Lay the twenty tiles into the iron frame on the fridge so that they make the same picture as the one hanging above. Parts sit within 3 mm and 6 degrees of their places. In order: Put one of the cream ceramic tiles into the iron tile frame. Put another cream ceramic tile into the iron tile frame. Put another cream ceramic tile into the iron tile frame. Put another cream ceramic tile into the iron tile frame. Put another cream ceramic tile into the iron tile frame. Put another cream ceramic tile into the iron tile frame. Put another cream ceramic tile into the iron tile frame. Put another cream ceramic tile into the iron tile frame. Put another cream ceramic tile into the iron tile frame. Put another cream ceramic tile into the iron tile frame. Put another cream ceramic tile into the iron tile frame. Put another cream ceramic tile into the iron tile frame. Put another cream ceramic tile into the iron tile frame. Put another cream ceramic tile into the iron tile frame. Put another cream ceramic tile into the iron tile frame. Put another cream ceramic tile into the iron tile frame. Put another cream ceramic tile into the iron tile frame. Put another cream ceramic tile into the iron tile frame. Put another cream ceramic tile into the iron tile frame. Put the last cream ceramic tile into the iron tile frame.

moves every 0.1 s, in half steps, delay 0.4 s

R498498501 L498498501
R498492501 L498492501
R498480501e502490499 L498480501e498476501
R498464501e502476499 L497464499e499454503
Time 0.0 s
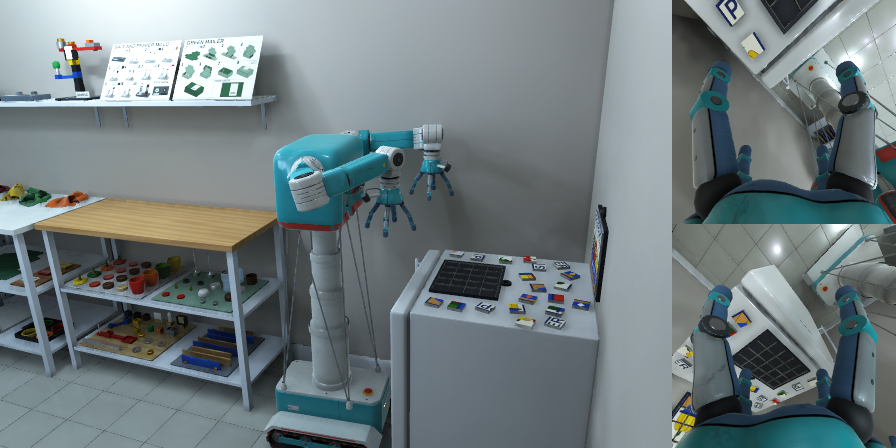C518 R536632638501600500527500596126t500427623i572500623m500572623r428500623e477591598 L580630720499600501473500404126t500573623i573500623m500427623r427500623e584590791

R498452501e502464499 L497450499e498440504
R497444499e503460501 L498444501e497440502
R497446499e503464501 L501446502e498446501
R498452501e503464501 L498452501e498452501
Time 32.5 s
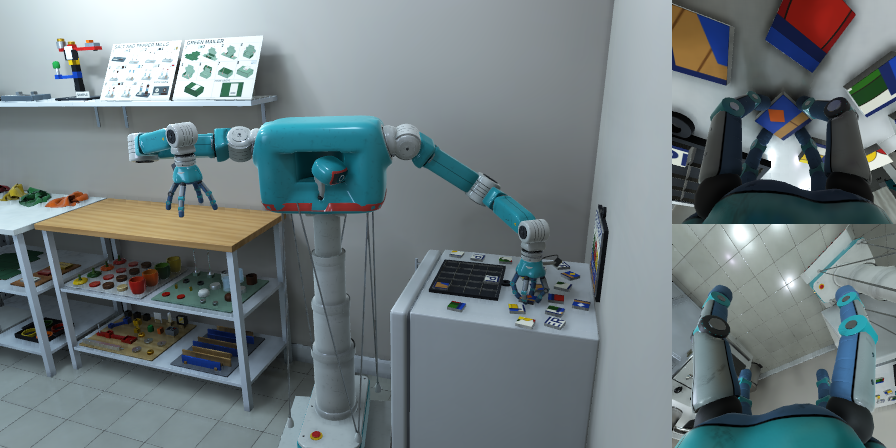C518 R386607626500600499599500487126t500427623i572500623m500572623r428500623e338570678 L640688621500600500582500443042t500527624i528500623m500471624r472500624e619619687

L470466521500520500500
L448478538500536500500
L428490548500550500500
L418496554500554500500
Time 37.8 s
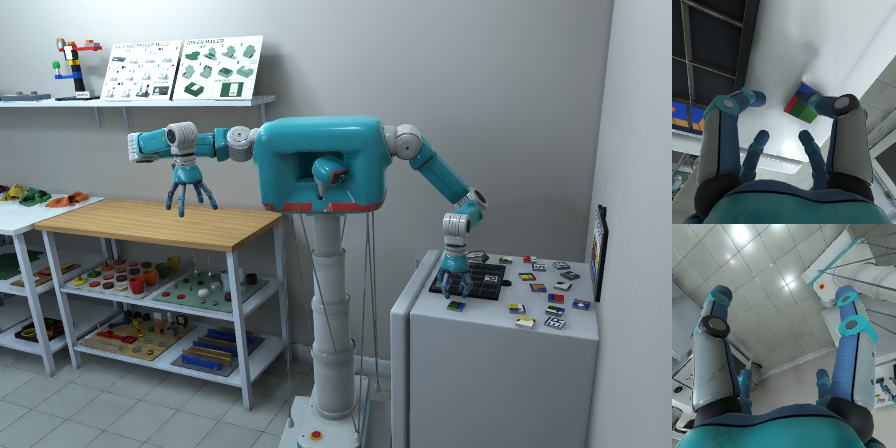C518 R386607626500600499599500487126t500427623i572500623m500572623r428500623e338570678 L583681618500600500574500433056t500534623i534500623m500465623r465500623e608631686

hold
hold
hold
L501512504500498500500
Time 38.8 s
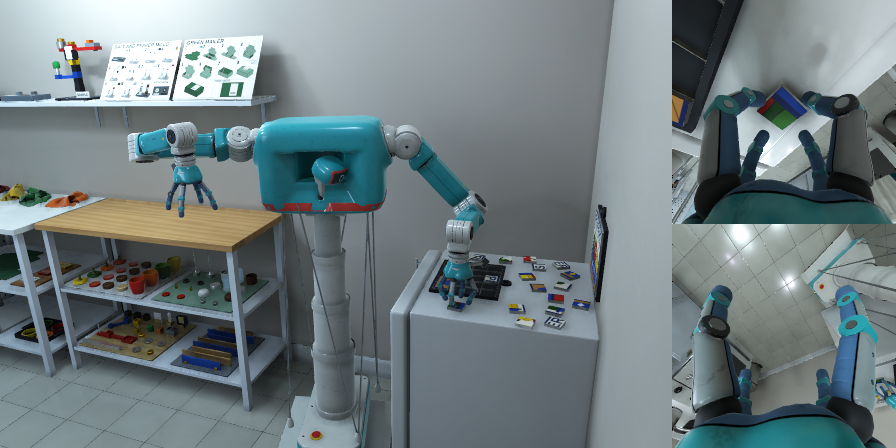C518 R386607626500600499599500487126t500427623i572500623m500572623r428500623e338570678 L583684612500600500586500449056t500534623i534500623m500465623r465500623e606633680

hold
hold
Lt500495500i496500500m500505500r505500500
L501498502
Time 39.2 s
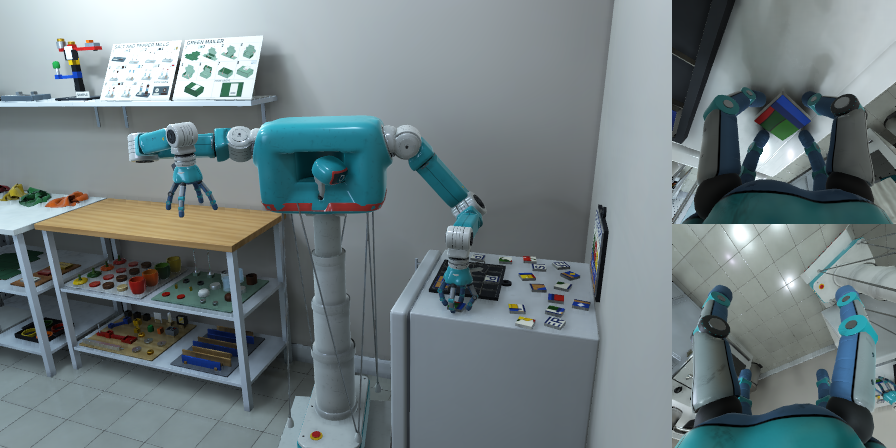C518 R386607626500600499599500487126t500427623i572500623m500572623r428500623e338570678 L583688612500600500586500450056t500534623i534500623m500465623r465500623e605634680

Lt500495500i496500500r505500500
L501500502t500495500i496500500m500505500r505500500
Lt500495500i496500500m500505500r505500500
Lt500495500i496500500m500505500r505500500
Lt500500499i496500500m500501500r501500500
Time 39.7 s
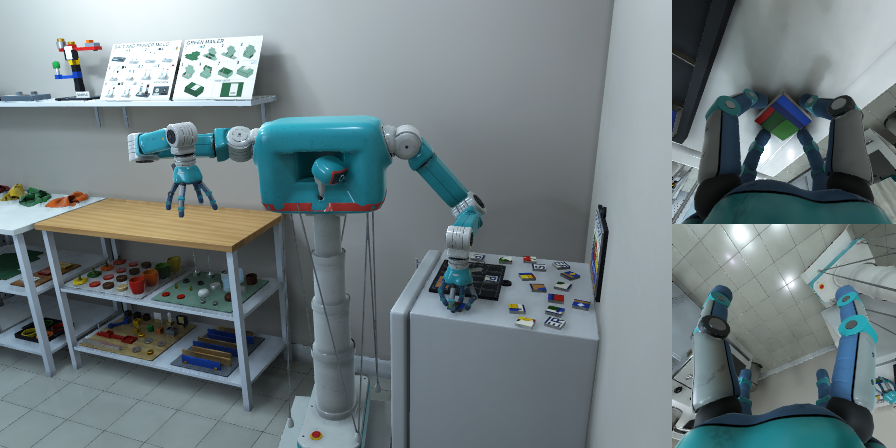C518 R386607626500600499599500487126t500427623i572500623m500572623r428500623e338570678 L583688612500600500586500450048t500530623i531500623m500468623r469500623e605634680

L502498499t500496498i496500499m500505498r505500498
L501488502t500492497i490500497m500512496r512500496
L501474502499502498500t500487496i484500494m500517494r518500493
L504464512499516498500m500517494
L508466527500534500500i484500494
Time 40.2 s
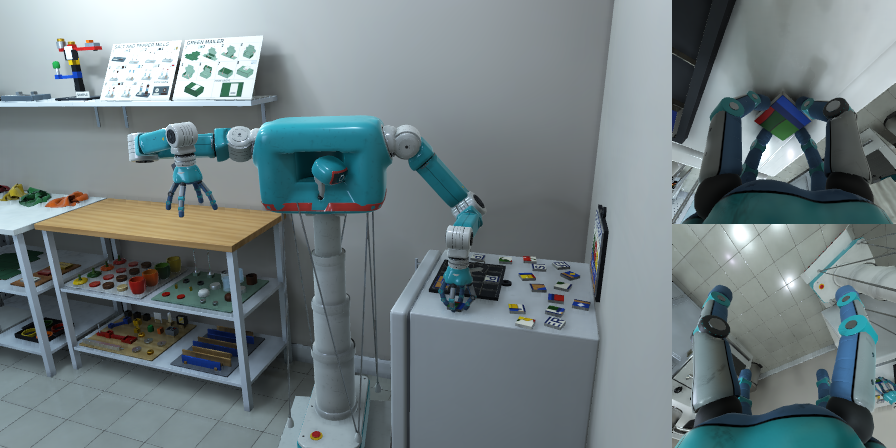C518 R386607626500600499599500487126t500427623i572500623m500572623r428500623e338570678 L583688612500600500586500450042t500527624i528500623m500471623r472500624e605634680

L514478547500560500500
L519492564500582500500
L522498571500594500500e547436554
L522498571500594500500
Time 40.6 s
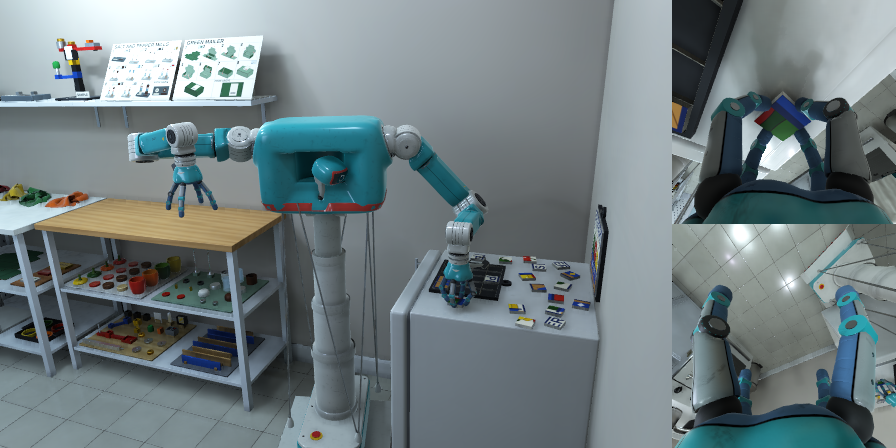C518 R386607626500600499599500487126t500427623i572500623m500572623r428500623e338570678 L584684613501600500584499446040t500525623i527500623m500472623r474500623e607632681

L521498570500594500500
L522498571502596499500
L521498570500594497500
L521498570499594498500
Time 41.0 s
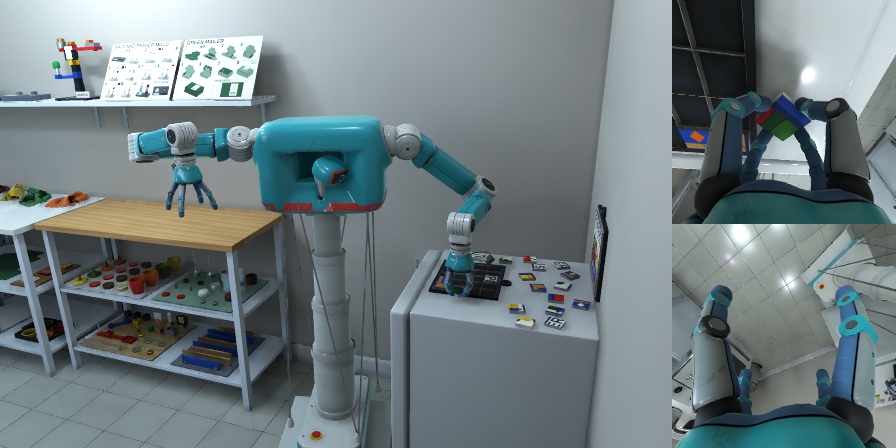C518 R386607626500600499599500487126t500427623i572500623m500572623r428500623e338570678 L587682625500600500543500410040t500525623i527500623m500472623r474500623e617620690

L522500571500594500500
L522500571500594500500
L521498570502594499500
L523498568502594499500
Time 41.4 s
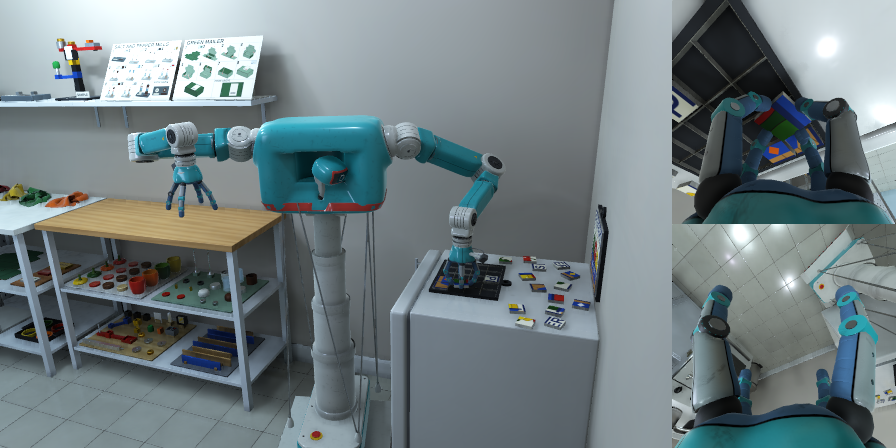C518 R386607626500600499599500487126t500427623i572500623m500572623r428500623e338570678 L592682640501600500474500403040t500525623i527500623m500472623r474500623e626603699

L523498568500596500500
L521498570500594500500
L520498565502586499500e502438470
L518500559500578497500e501454472
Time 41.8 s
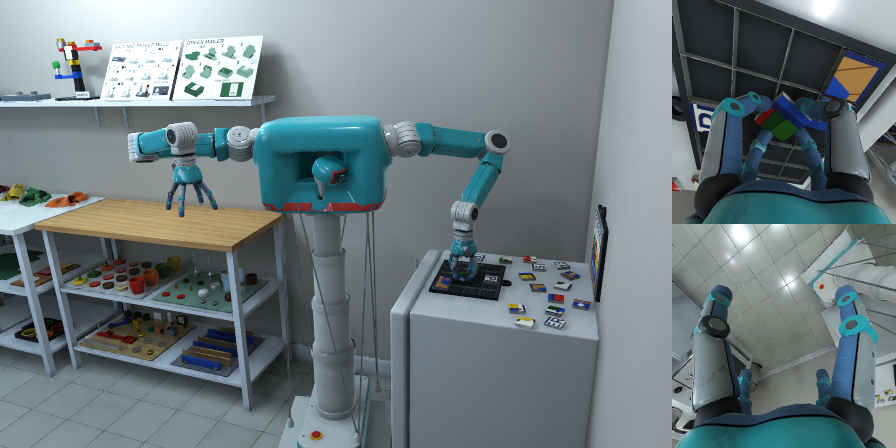C518 R386607626500600499599500487126t500427623i572500623m500572623r428500623e338570678 L597682656500600500418500443040t500525623i527500623m500472623r474500623e630584702

L513500540500556500500e498476481
L508500524500532500500e500486490
L505500509500514500500
L501502504
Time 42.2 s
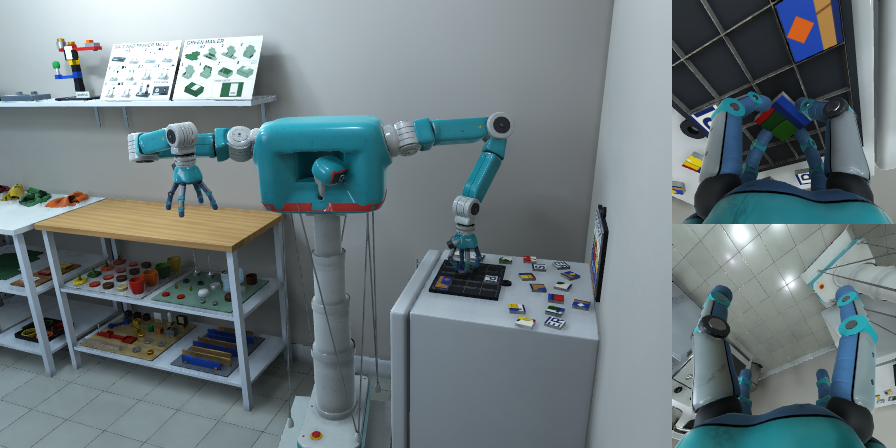C518 R386607626500600499599500487126t500427623i572500623m500572623r428500623e338570678 L601682670500600500400500507040t500525623i527500623m500472623r474500623e631568697

hold
L500498500
hold
hold
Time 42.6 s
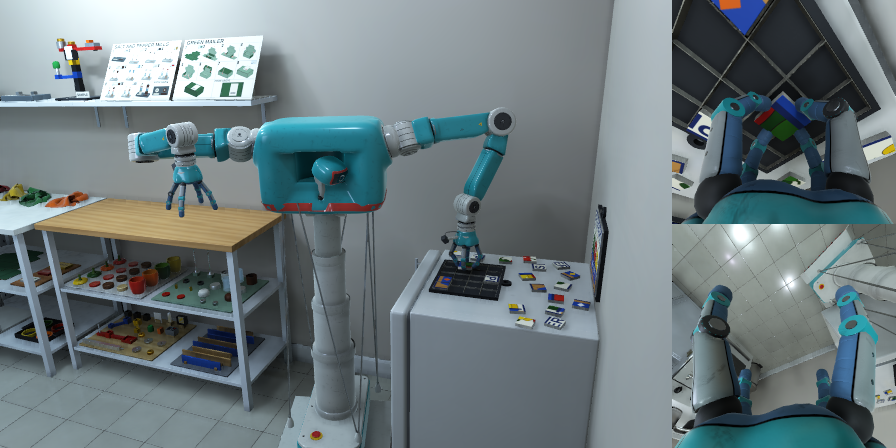C518 R386607626500600499599500487126t500427623i572500623m500572623r428500623e338570678 L603682676500600500407500536040t500525623i527500623m500472623r474500623e631564694

hold
L496502501
L491508502
L491510502
L496508501
